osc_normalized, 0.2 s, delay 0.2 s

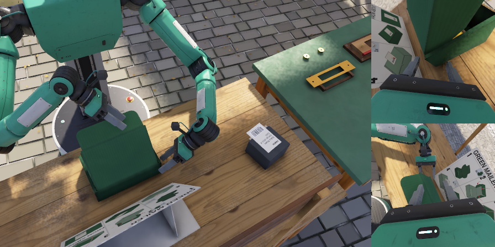R 584 -5 1048, 50 57 -65, 86 -22 47, 52. L 674 99 835, -1 -78 -62, -78 39 -48, 70. Camera 1195 -130 1935, -49 29 -83, 44 90 5

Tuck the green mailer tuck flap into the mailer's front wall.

[-0.023, -0.001, -0.067, 0.000, 0.000, 0.000, 0.05, -0.040, -0.024, -0.006, 0.000, 0.000, 0.000, -0.27]
